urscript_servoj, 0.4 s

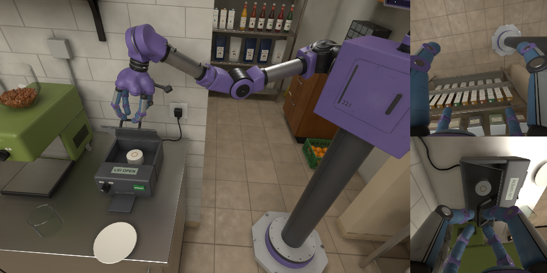R joints 69 18 52 56 -134 29, 800 -477 250, 27 -7 -96, 96 14 26, 32, tips 0 -26 179, 26 0 178, 0 26 178, -26 0 179. L joints 24 143 125 -66 104 -102, 328 363 432, 0 0 -100, 0 -100 0, 195, tips 0 110 179, 110 0 179, 0 -110 179, -110 0 179. Camera 965 219 710, -46 -62 -63, -83 56 5
servoj([1.2108, 0.3141, 0.9070, 0.9857, -2.3418, 0.5091]) # right
rq_move(213) # right
set_thumb([0.000, -0.026, 0.179]) # right
set_index([0.026, 0.000, 0.178]) # right
set_middle([0.000, 0.026, 0.178]) # right
set_ring([-0.026, 0.000, 0.179]) # right
servoj([0.4230, 2.4930, 2.1734, -1.1504, 1.8079, -1.7862]) # left
rq_move(0) # left
set_thumb([0.000, 0.110, 0.179]) # left
set_index([0.110, 0.000, 0.179]) # left
set_middle([0.000, -0.110, 0.179]) # left
set_ring([-0.110, 0.000, 0.179]) # left

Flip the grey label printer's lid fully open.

servoj([1.2478, 0.2222, 0.8970, 0.8437, -2.3138, 0.5150]) # right
set_ring([-0.027, -0.001, 0.179]) # right
